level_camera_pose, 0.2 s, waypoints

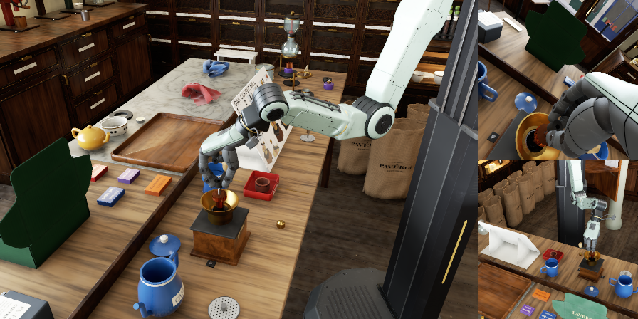R -53 589 871, -1 100 0, -95 -1 33, 14, tips 20 39 148, 31 71 150, 8 72 150, -13 52 67. Base. Camera 817, 0 52 86, 100 0 0
R487647468499600500405499533014t500500500i500500500m500500500r500500500 B500500500

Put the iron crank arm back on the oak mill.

R487651468499600500405499533000t502522493i498490497m499489495
